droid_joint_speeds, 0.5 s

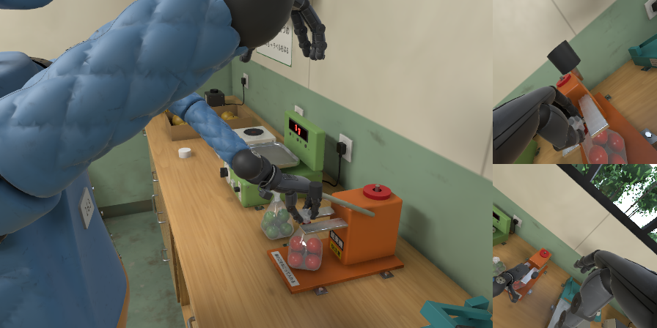R joints 121 7 -79 85 -98 99 -103, 461 35 603, 0 0 -100, 100 0 0, 96, tips 17 -13 122, 29 106 123, 6 107 125, -18 107 121. L joints 80 36 -113 91 16 -50 98, 605 193 163, 26 0 -97, -97 0 -26, 17, tips 17 -29 124, 25 -60 125, 6 -64 124, -14 -58 121. Torso joints 542. Camera 198 -625 710, 27 87 -41, 95 -30 -2

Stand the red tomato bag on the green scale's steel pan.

[0.00, 0.00, 0.00, 0.00, 0.00, 0.00, 0.00, 0.00, 0.000, 0.000, 0.000, 0.000, 0.000, 0.000, 0.000, 0.000, 0.000, 0.000, 0.000, 0.000, 0.00, 0.02, 0.00, 0.04, -0.01, -0.03, 0.01, 0.99, 0.000, -0.017, -0.002, -0.001, -0.001, -0.001, 0.000, 0.000, 0.000, 0.001, -0.003, 0.000, 0.000]
